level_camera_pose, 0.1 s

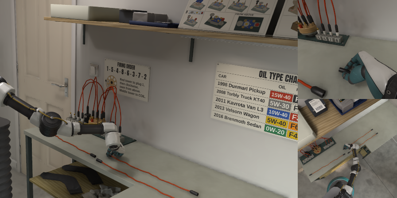R -168 781 1733, -44 81 39, 67 0 74, 3, tips 16 32 124, 16 57 126, 6 44 72, -10 40 63, -21 39 58. Base. Camera 1595, 2 25 97, 100 -6 0
R458695683456581539567500574003t500500500i500500500m500500500r500500500l500500500 B500500500

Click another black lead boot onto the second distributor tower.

R458695683456581539567500574000t501518494i503482494m500500497r500500497l501501497
